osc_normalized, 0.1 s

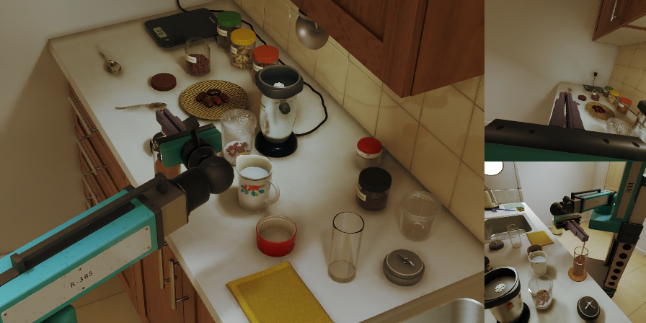R 137 684 1139, -70 70 -13, 71 70 0, 5. Camera 728 -630 2192, -23 74 -64, 95 31 2

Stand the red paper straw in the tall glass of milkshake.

[-0.003, 0.003, -0.041, 0.000, 0.000, 0.000, 0.89]
